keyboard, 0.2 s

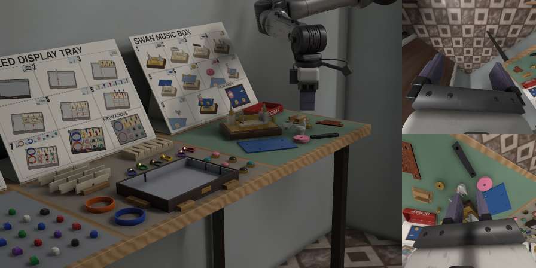R 270 387 1518, 0 100 0, -15 0 -99, 28. L 698 247 1419, 0 100 0, -99 0 14, 94. Base. Camera 479, -1 29 96, 100 3 0

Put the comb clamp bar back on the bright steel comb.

R> d28 f18 s4 q13
